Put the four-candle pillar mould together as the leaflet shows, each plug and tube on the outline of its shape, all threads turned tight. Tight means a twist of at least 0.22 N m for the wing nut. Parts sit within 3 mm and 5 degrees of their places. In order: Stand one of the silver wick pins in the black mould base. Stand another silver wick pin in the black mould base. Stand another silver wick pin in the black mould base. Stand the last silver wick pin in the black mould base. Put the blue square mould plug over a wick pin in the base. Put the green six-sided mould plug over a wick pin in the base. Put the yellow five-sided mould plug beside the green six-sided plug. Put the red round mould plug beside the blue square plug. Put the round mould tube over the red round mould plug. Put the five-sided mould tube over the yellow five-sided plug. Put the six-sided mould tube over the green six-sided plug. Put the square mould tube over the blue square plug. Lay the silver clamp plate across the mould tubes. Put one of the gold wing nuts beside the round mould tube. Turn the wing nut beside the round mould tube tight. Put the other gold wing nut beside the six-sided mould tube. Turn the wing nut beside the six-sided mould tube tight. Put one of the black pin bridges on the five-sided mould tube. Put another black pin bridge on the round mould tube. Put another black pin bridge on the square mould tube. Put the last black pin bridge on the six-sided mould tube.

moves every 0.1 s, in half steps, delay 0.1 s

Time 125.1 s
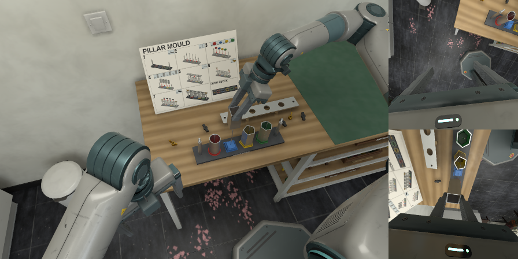C556 R525668375463593492522500402038e625613419 L469642287500600500579500562128e441609215

hold
hold
R502498498
hold
hold
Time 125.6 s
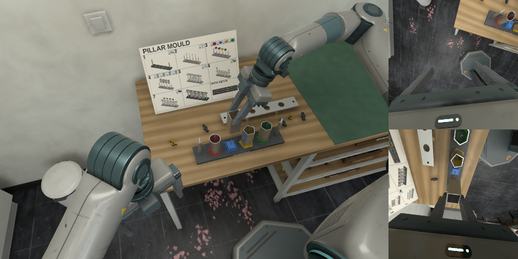C556 R524668373464593491524500403038e624613419 L470642287500600500579500562128e442609215

hold
hold
R504498501
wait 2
R504514503502498500500
R504534503
R504566503
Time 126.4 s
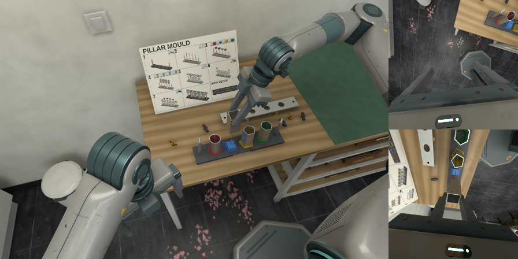C556 R525670373464593491525500403038e624615419 L470642287500600500579500562128e441609215

R504590501
R504608501
R504610499500500502500e501568504
R504600499e504560503
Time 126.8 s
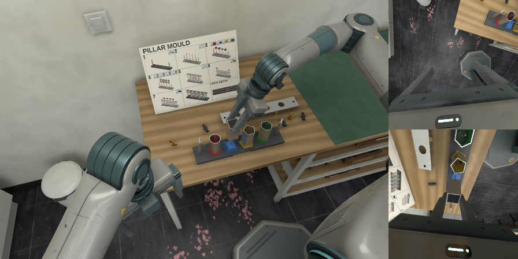C556 R524684374464593491525500403038e623622420 L469642287500600500579500562128e441609215

R504582499
R504560499
R502538498
hold
